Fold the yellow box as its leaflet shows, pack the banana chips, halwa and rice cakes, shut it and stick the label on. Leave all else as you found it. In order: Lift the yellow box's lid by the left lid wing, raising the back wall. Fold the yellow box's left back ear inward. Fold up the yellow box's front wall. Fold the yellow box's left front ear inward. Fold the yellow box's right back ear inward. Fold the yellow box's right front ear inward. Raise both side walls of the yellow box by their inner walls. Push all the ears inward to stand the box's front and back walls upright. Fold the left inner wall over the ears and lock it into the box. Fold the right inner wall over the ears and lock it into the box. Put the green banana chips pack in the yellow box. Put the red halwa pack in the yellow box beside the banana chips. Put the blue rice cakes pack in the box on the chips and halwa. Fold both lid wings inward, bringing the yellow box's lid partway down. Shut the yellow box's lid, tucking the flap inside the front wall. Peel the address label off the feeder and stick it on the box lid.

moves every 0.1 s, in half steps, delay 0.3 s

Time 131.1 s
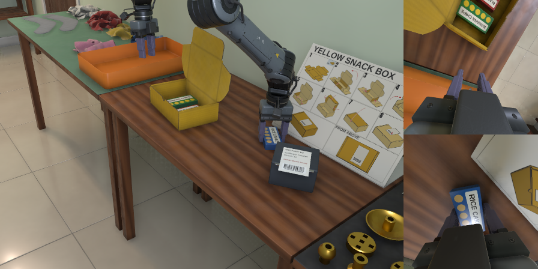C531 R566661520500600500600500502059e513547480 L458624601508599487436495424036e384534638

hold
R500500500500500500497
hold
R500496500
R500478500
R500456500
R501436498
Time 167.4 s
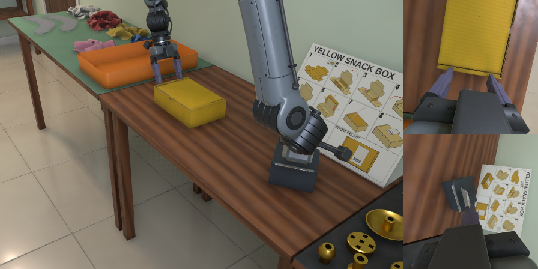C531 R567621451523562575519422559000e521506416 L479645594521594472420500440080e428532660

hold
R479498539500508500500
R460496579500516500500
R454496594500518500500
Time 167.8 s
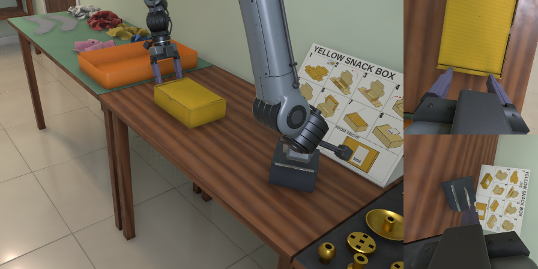C531 R567621451523562575519421559000e521506416 L479645594521593472420500440080e428532660

R456494590498520499500
R454494591500520500500
R454494591500518500500
R457494593500518500500
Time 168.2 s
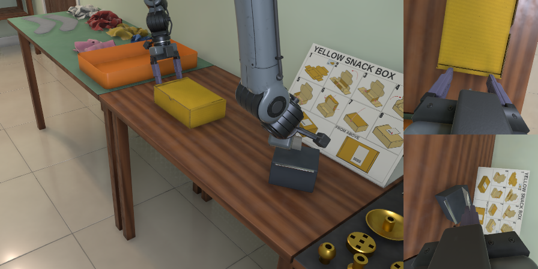C531 R561620465530562573524421557000e521502415 L479645594521593471420500440080e428532660

R457494593500518500500
R456494590500518500500
R455494589500518500500
R456494590500520500500
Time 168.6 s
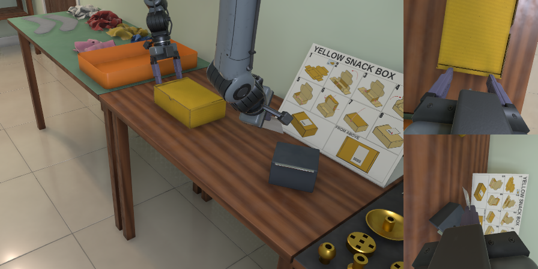C531 R550619486540562567532422553000e521504415 L479645594521593472420500440080e428532660

R455494592501520498500e491578534
R455494592501518498500e487586541
R456494590500518500500e477592547
R455496589500520500500e467598557
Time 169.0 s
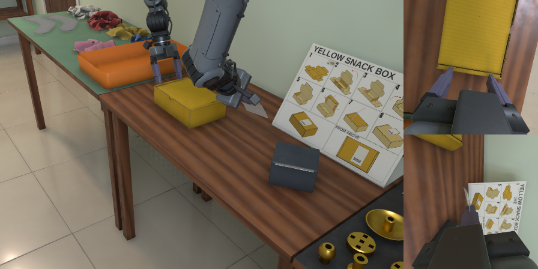C531 R540617506550562561540422548000e519516419 L479645594521593472420500440080e428532660

R454496591500518500500
R452500590500516500500
R447504585500512500500
R439508581500506500500
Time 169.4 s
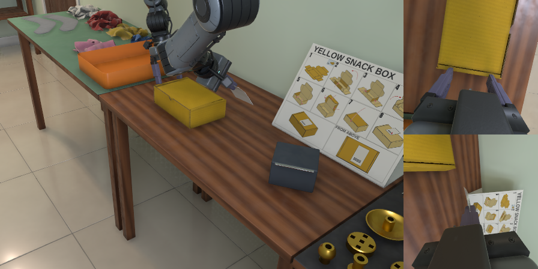C531 R530616527558562553546421541000e515536429 L479645594521594472420500440080e428532660

R437510580
R434514580e415556570
R432516580e397548565
R430516576e410536570
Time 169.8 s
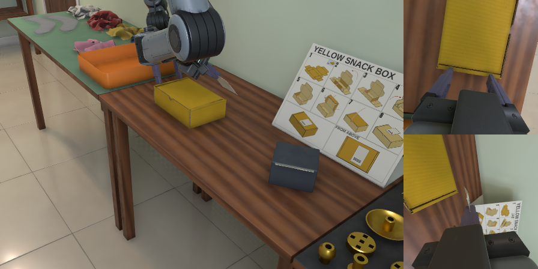C531 R518617546562562548550421537000e502555446 L479645594521593471420500440080e428532660

R437512571e424524570
R463508544e451512542
R489504512500500500500e482502513
hold
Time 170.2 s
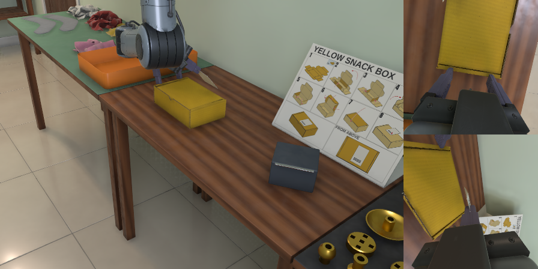C531 R501621566563562548550421537000e478567466 L479645594521593471420500440080e428532660

hold
hold
hold
hold
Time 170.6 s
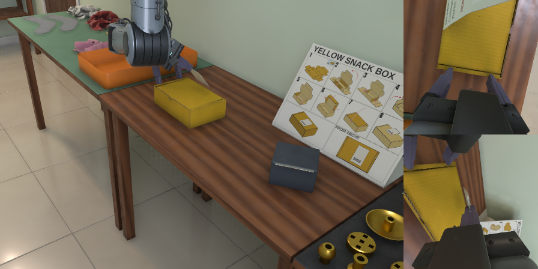C531 R498621570563562547550421537000e476567468 L479645594521594472420500440080e428532660

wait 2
R494512490
R488526484
R486534484
R489536487
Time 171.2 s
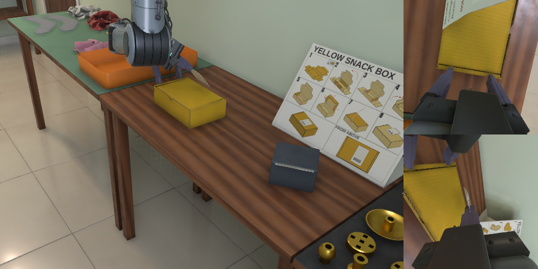C531 R498622570563562548550421537000e476567467 L479645594521593471420500440080e428532660

R488536489
R488536489
R486536488
R486536488
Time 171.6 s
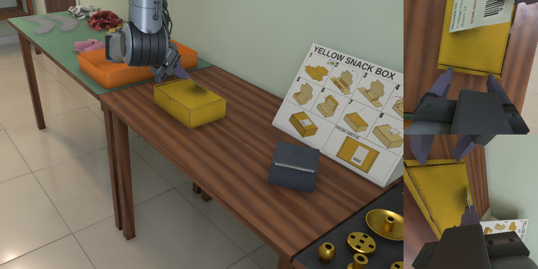C531 R495629567563562548549421537000e474567466 L479645594521593471420500440080e428532660

R488536489
R490532490500500500514
R492518494
R496502495499500502515
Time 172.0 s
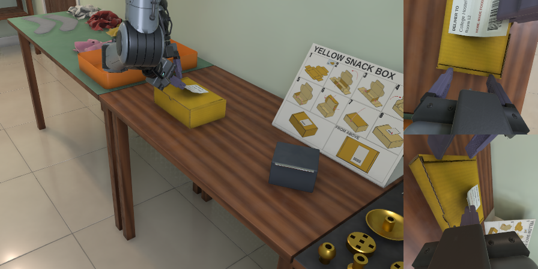C531 R492638564563562548549421537000e472567467 L479645594521593471420500440080e428532660

hold
hold
hold
R499498497
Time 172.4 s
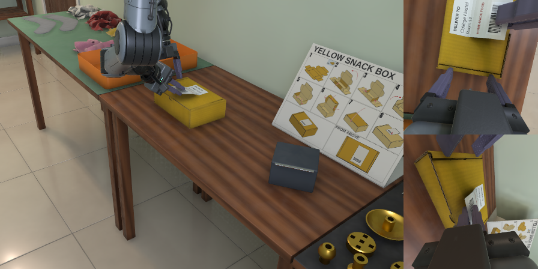C531 R491640564563562548550421536015e471567468 L479645594521593471420500440080e428532660

R490484490495500504500
R482472483492500511500e505496482
R492476494482500525500e516498488
R511486508471500537500e520504506
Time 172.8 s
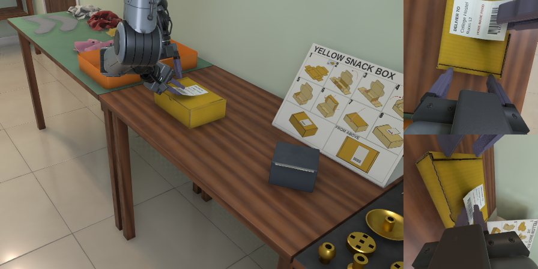C531 R490638563562563547551423538015e471567466 L479645594521593471420500440080e428532660

R526496519464500546500e523508526
R531504523461500552500
R534516525461500552500
R533526522462500550500
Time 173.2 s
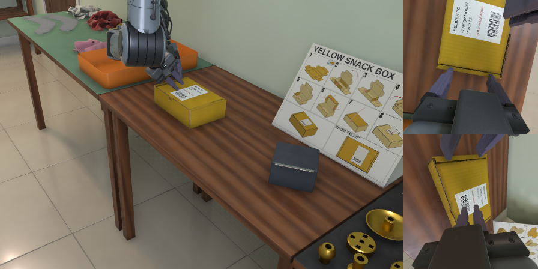C531 R490635563546582535565442549015e473567465 L479645594521593471420500440080e428532660

R525530513469500540500
R514530508480500528500
R505530503490500515500
R502526501
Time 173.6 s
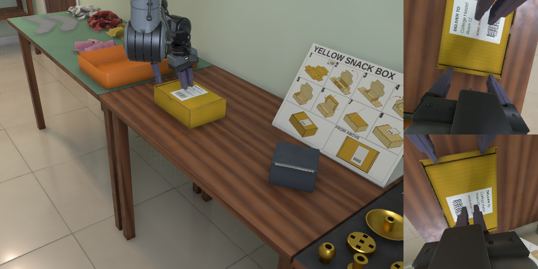C531 R497639569512599509579485559015e474569478 L479645594521593471420500440080e428532660

R503506499
R501490498500500500540
R501490498500500500540
R501494498501500498540
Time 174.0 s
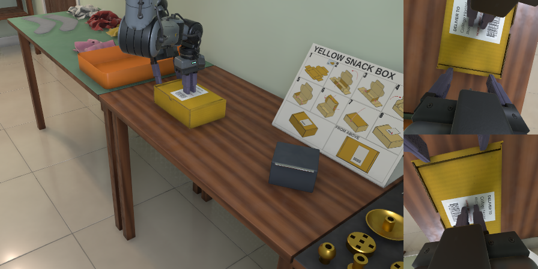C531 R498644570502600502580497560015e470569488 L479645594521594472420500440080e428532660

R501498498500500500540
R501500498500500500540
R501500498500500500538
hold
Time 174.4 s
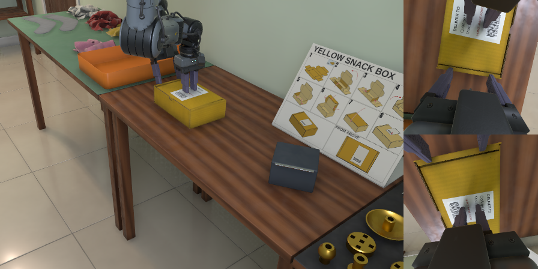C531 R498643570502600502580497560030e471569487 L479645594521593471420500440080e428532660

hold
hold
hold
R501502498
